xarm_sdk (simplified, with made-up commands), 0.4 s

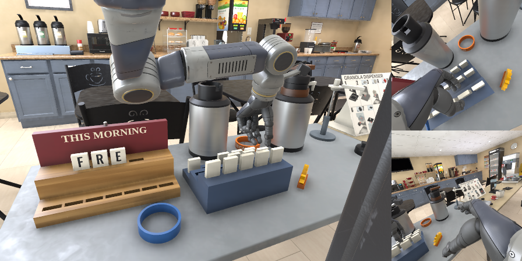R 299 -306 1049, 52 62 -58, 85 -45 28, 96, tips 15 -12 123, 21 106 124, 4 106 125, -13 107 122, -28 104 102. L 448 8 911, -22 -24 -95, -83 -47 31, 30, tips 15 -24 124, 24 -69 125, 6 -69 126, -10 -40 66, -22 -39 59. Base. Camera -141 107 1173, 91 14 -39, 16 -99 2
right.set_servo_cartesian([298.8, -305.9, 1048.9, 154.2, -49.9, 82.2])
right.set_gripper_position(850)
right.move_thumb(14.9, -12.0, 123.1)
right.move_index(21.1, 105.6, 124.2)
right.move_middle(3.9, 106.3, 125.3)
right.move_ring(-12.6, 106.7, 121.6)
right.move_little(-28.2, 104.4, 102.2)
left.set_servo_cartesian([448.0, 8.3, 910.5, 162.1, -5.2, -58.5])
left.set_gripper_position(264)
left.move_thumb(15.0, -24.3, 123.9)
left.move_index(23.6, -68.9, 125.3)
left.move_middle(5.8, -69.3, 125.6)
left.move_ring(-9.9, -40.3, 65.7)
left.move_little(-21.8, -39.1, 59.1)
base.move(0.0, 0.0, 0.0)

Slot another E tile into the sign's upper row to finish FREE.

right.set_servo_cartesian([298.4, -305.1, 1049.0, 154.1, -49.8, 82.3])
left.set_servo_cartesian([449.2, 4.0, 904.7, 162.1, -5.7, -56.3])
left.set_gripper_position(266)
left.move_thumb(14.9, -24.2, 123.9)
left.move_ring(-9.9, -40.4, 65.6)
left.move_little(-21.6, -39.1, 59.2)
base.move(0.1, 0.0, 0.0)
